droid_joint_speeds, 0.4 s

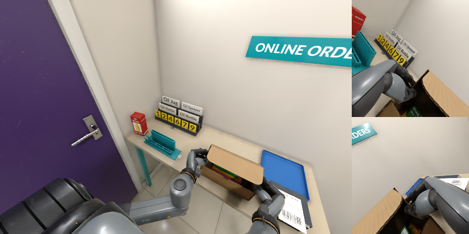R joints -28 14 -33 123 -69 -38 150, 478 -128 131, 84 48 -27, 50 -87 1, 5, tips 17 37 124, 25 59 127, 6 56 125, -13 55 120. L joints -10 31 -46 120 -60 -51 160, 492 80 124, 76 -59 -27, -61 -79 0, 7, tips 17 -35 124, 25 -59 126, 6 -58 126, -13 -54 120. Torso joints 663. Base. Camera 124 43 611, 69 40 -60, 50 -87 0

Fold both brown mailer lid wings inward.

[-0.01, 0.01, 0.01, 0.01, 0.01, 0.01, 0.00, 0.93, -0.005, -0.039, 0.012, 0.004, 0.053, 0.016, 0.000, 0.012, 0.004, 0.000, 0.005, -0.002, -0.10, -0.09, 0.09, 0.01, -0.02, 0.10, -0.09, 1.00, -0.001, 0.016, 0.006, 0.001, -0.009, 0.004, 0.000, -0.006, 0.002, 0.000, 0.000, 0.000, -0.001, 0.000, 0.000, 0.000]
